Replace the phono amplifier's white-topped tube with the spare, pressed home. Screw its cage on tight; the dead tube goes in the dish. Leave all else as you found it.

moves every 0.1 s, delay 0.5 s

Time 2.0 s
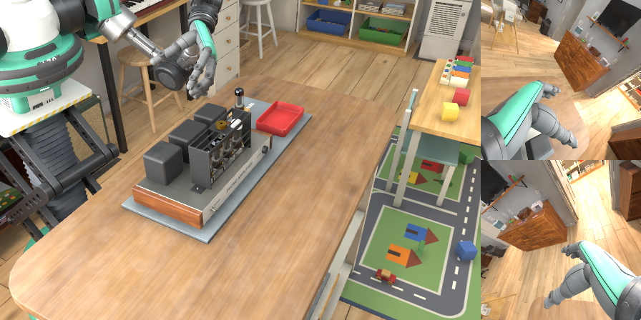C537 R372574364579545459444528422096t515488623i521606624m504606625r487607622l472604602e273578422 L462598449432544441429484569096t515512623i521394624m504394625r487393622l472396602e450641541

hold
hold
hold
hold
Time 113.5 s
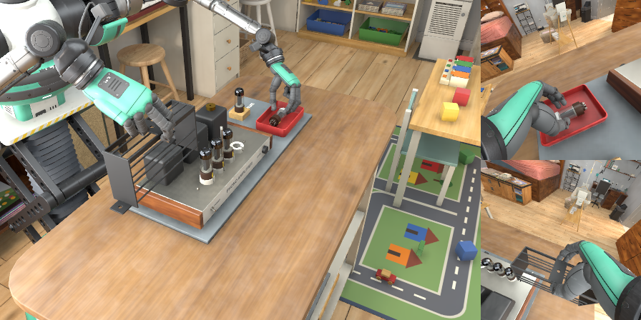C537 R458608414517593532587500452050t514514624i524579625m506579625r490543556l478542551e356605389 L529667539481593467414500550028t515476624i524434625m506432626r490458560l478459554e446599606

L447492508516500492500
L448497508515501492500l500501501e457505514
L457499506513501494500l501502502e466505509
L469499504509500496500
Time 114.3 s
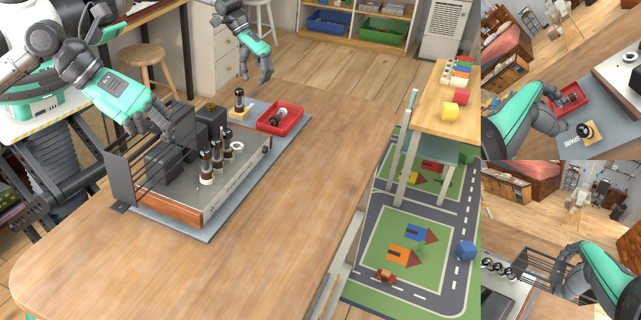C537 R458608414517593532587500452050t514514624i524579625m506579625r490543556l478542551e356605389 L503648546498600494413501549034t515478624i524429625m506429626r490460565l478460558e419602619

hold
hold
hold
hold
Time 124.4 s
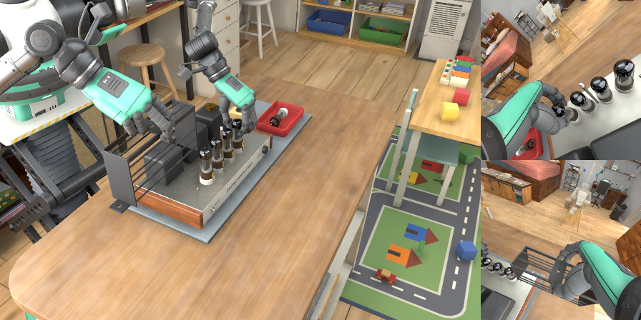C537 R458608414517593532587500451050t514514624i524579625m506579625r490543556l478542551e356605389 L495652482500600500413500549020t516472624i525438625m507435625r490457556l478458551e467593580

hold
L500510502t503469488i497515495m499515495
L500512502t503466486i497517494m499516494
L500512502t503465486
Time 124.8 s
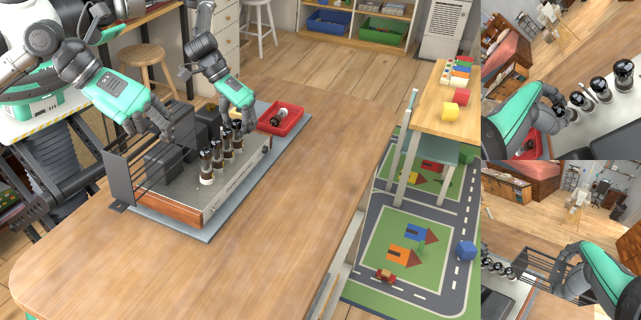C537 R458608414518593532587500451050t514514624i524579625m506579625r490543556l478542551e356605389 L496652482501600500413501549020t516472624i525438625m507436624r489457556l478458551e467593580

Li496517494
hold
hold
L501505502
L501500502
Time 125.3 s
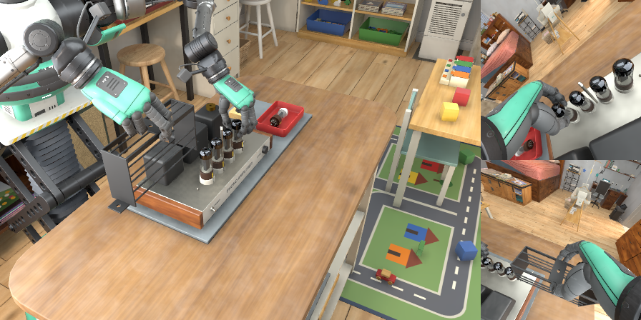C537 R457608414518593532587500451050t514514624i524579625m506579625r490543556l478542551e356605389 L495653482501600500413501549020t516472624i525439625m507436624r489457556l478458551e467594580

L502498502
L501497502
L501497502
hold
hold
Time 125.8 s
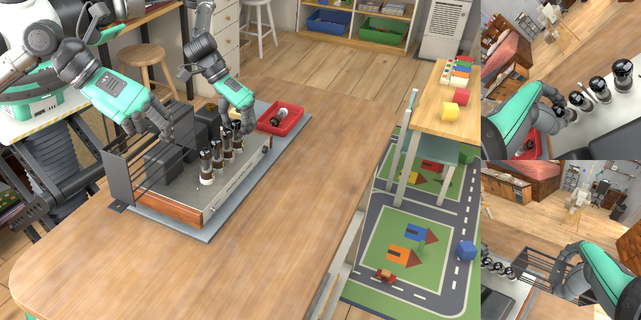C537 R457608414518593532587500451050t514514624i524579625m506579625r490543556l478542551e356605389 L495653482501600500413500549020t515472624i524438625m507436625r489457556l478458551e467594580

L502499502t501481495i499509497m499509497
L502499502500501500500t499500500i500501500m500501500
L501500502t500501500i500499500m500499500
Lt500501500i499498500m500498500
L501500501500501500500t500501500i499498500m500498500
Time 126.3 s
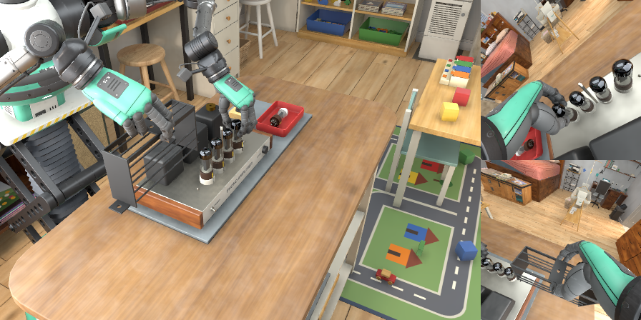C537 R458608414517593532587500451050t514514624i524579625m506579625r490543556l478542551e356605389 L495652482500600500413500549020t516472624i524438626m507436625r489457556l478458551e467593580

L501498501t499502500i499498500m500497500
L500488501t499507499i500490499m500492500r500502503l501502502e499493501
L499476500t499507499i500489499r500501503l500501503
L499467500t499505500i500492500r500502506l501502506
L500465501t500501500i500498500r500500504l500501504
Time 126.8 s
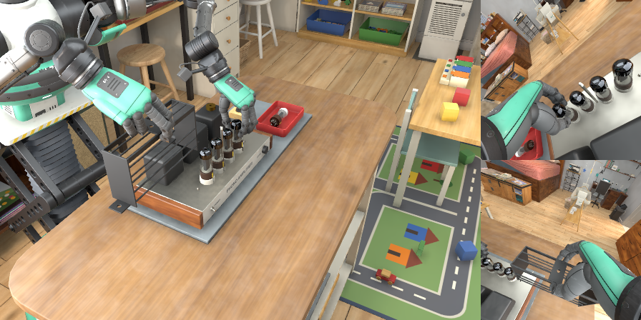C537 R458608414517593532587500452050t514514624i524579625m506579625r490543556l478542551e356605389 L495652482500600500413500550025t516475625i524436626m507434625r489457556l478458551e467593580

L503465506497500501500t500499500
R501499502 L507468513494500503500r500500502l500500502
R506499513 L512479524490500506500t500499500m499500500r500500502
R513499527 L516491531486499508500
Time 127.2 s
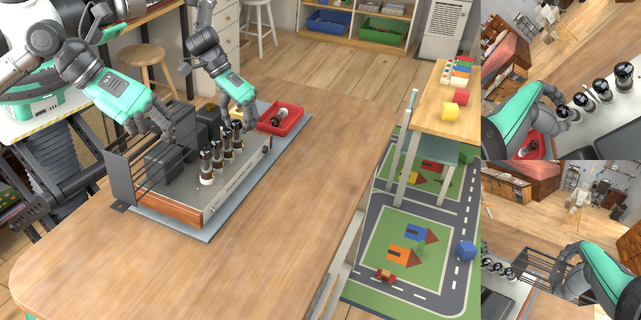C537 R458608414517593532587500452050t514514624i524579625m506579625r490543556l478542551e356604389 L496646483500600500414500551040t515481624i524426625m507426625r490458559l478459553e467591581

R520499541 L519501536484499509500r500500502l501500501
R525500549 L519504537483499509500l501500501
R527500552 L519505536483499509500r500501501
R527500552 L518505535483499509500r500501501l500501501
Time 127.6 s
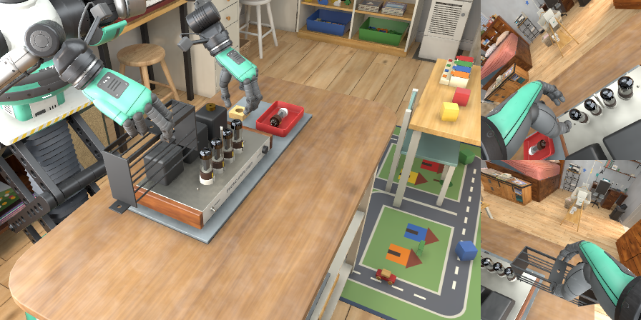C537 R458608414517593532587500451050t514514624i524579625m506579625r490543556l478542551e357604389 L497633485497600495414500551041t515481624i524426625m507426625r490459563l478460557e463590587

R527500552 L517504534484499509500
R527501552 L516504532485499508500
R526501551e535496531 L513504526488500506500
R524500549 L510503518492500504500
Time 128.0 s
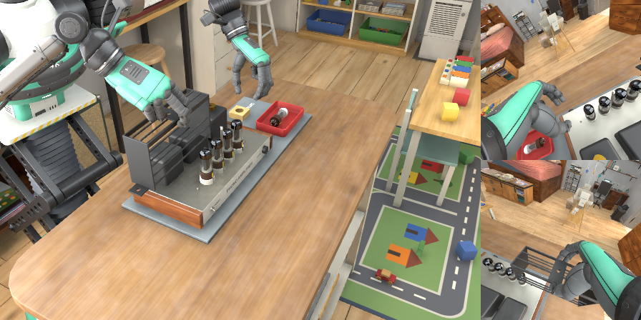C537 R467608430517593532587501452050t514514624i524579625m506579625r490543556l478542551e371603394 L505633498485595474413500550040t515481624i524426625m506426625r490459565l479460559e452594601

R520500540 L505501509496500502500
R515499528
R507499514
L498499499500500500500
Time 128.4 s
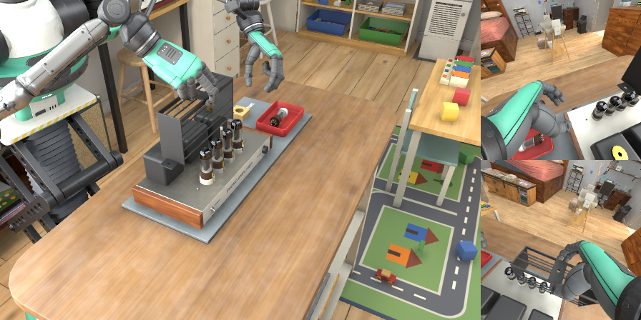C537 R480609453517593532588501452050t514514624i524579625m506579625r490543556l478542551e386600405 L512635512473584453413500549040t515481624i524426625m506426625r490460566l478461560e444596607

R499498500
hold
hold
hold
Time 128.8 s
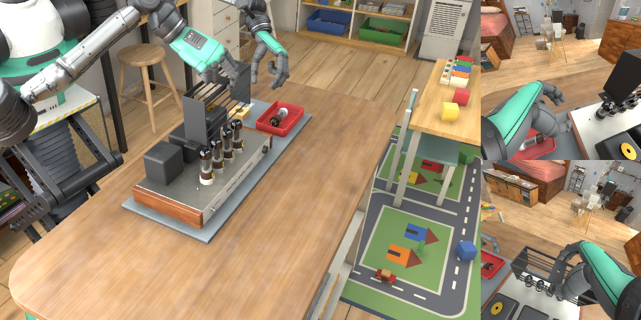C537 R487610465517593532587501452050t515514624i524579625m506579625r490543556l478542551e394598414 L514635514472582450413500549040t515481624i524426625m506426625r490460566l478461560e444596608

hold
hold
hold
hold
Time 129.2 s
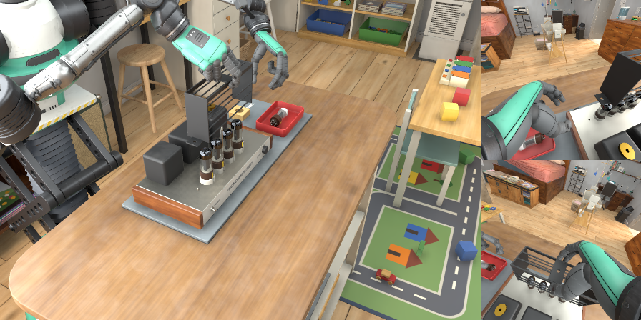C537 R487609466517593532587500451050t515514624i524579625m506579625r490543556l478542551e394598414 L513635514472581450413500549040t515481624i524426625m506426625r490460566l478461560e444596608

hold
hold
R497509498
R496520498500500499500
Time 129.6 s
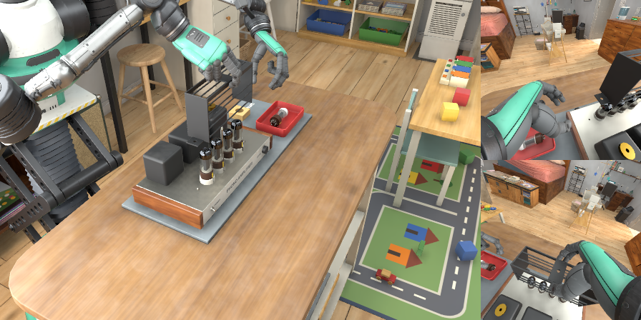C537 R487609466517593532587500451050t515514624i524579625m506579625r490543556l478542551e394598414 L513635514471582450413500549040t515481624i524426625m506426625r490460566l478461560e444596608

R497529498
R499530499
R500531499
R499531501
R499532500e495519499
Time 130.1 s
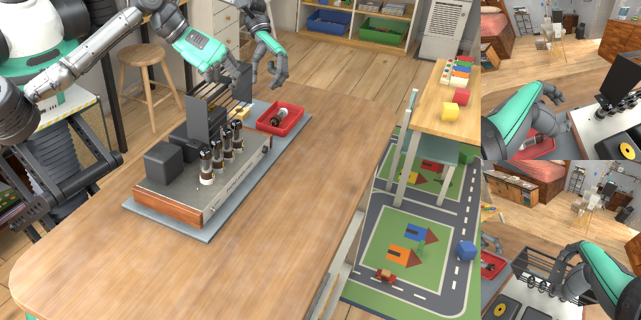C537 R487613465518593532587500451050t515514624i524579625m506579625r490543556l478542551e393600413 L513635514471581450413500549040t515481624i524426625m506426625r490460566l478461560e444596608

R499531500
R499526500
R500519500
R500510500
